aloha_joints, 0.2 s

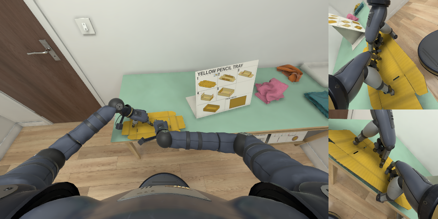R joints 39 18 -88 105 -2 -78 79, 419 37 15, 9 1 -100, 97 22 9, 29, tips 16 16 107, 16 77 108, 6 44 74, -10 40 66, -21 39 60. L joints 27 36 -44 94 71 -68 -54, 457 131 24, 0 3 -100, -9 100 3, 73, tips 15 13 123, 15 -106 123, 6 -43 75, -10 -40 66, -22 -39 60. Torso joints 754. Base. Head 0 55. Camera 122 0 675, 57 0 -82, 0 -100 0
[0.463, 0.622, -0.766, 1.638, 1.235, -1.181, -0.936, 0.76, 0.015, 0.013, 0.123, 0.015, -0.106, 0.123, 0.006, -0.043, 0.075, -0.010, -0.040, 0.066, -0.022, -0.039, 0.060, 0.677, 0.323, -1.539, 1.824, -0.032, -1.360, 1.374, 0.30, 0.016, 0.016, 0.107, 0.016, 0.077, 0.108, 0.006, 0.044, 0.074, -0.010, 0.040, 0.066, -0.021, 0.039, 0.060, 0.754, 0.000, 0.000, 0.000, 0.000, 0.960]

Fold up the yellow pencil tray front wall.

[0.450, 0.599, -0.779, 1.577, 1.228, -1.150, -0.982, 0.75, 0.015, 0.012, 0.123, 0.015, -0.105, 0.124, 0.006, -0.043, 0.075, -0.010, -0.040, 0.066, -0.022, -0.039, 0.060, 0.679, 0.322, -1.537, 1.822, -0.029, -1.356, 1.374, 0.30, 0.016, 0.017, 0.107, 0.016, 0.077, 0.108, 0.006, 0.043, 0.074, -0.010, 0.040, 0.067, -0.021, 0.039, 0.060, 0.754, 0.000, 0.000, 0.000, -0.002, 0.959]
